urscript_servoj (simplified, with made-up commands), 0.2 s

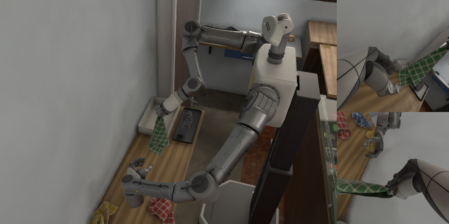R joints 96 22 -103 122 23 -75 59, 534 143 369, 63 -23 -74, 34 94 0, 0, tips 18 46 135, 29 52 135, 7 52 136, -12 51 131. L joints 24 58 -37 69 149 -65 -25, 548 330 186, -35 -88 -31, -93 37 0, 36, tips 14 -25 134, 25 -77 135, 7 -77 135, -12 -77 131. Torso joints 905. Base. Camera 178 1222 1371, 21 -72 -66, -96 -29 1
right: servoj([1.6727, 0.3807, -1.7943, 2.1321, 0.3945, -1.3120, 1.0211])
right: rq_move(255)
right: set_thumb([0.018, 0.046, 0.135])
right: set_index([0.029, 0.052, 0.135])
right: set_middle([0.007, 0.052, 0.136])
right: set_ring([-0.012, 0.051, 0.131])
left: servoj([0.4244, 1.0178, -0.6390, 1.2003, 2.6055, -1.1286, -0.4419])
left: rq_move(167)
left: set_thumb([0.014, -0.025, 0.134])
left: set_index([0.025, -0.077, 0.135])
left: set_middle([0.007, -0.077, 0.135])
left: set_ring([-0.012, -0.077, 0.131])
set_torso([0.905])
set_base([0.000, 0.000, 0.0000])

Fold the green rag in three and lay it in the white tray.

right: servoj([1.6883, 0.3069, -1.8526, 2.1142, 0.3285, -1.4674, 1.0366])
right: set_thumb([0.021, 0.073, 0.123])
right: set_index([0.021, 0.038, 0.129])
right: set_middle([0.006, 0.043, 0.132])
left: servoj([0.4245, 1.0178, -0.6391, 1.2012, 2.6054, -1.1275, -0.4416])
left: set_thumb([0.014, -0.024, 0.134])
left: set_index([0.025, -0.076, 0.135])
left: set_ring([-0.012, -0.077, 0.132])
set_base([0.000, 0.000, 0.0003])
